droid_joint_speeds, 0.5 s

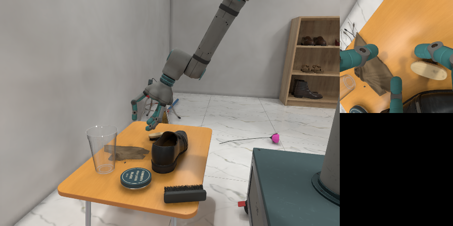R joints 26 87 47 15 -114 -22 -102, 690 -186 382, 46 15 -88, -84 -24 -48, 66, tips 0 -43 179, 37 22 179, -37 21 179. Camera 377 665 705, 22 -93 -30, -97 -24 1

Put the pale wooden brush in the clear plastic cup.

[0.03, 0.29, -0.84, 0.64, -0.65, 0.09, 0.76, 0.64, 0.000, 0.000, 0.000, 0.000, 0.000, 0.000, 0.000, 0.000, 0.000]
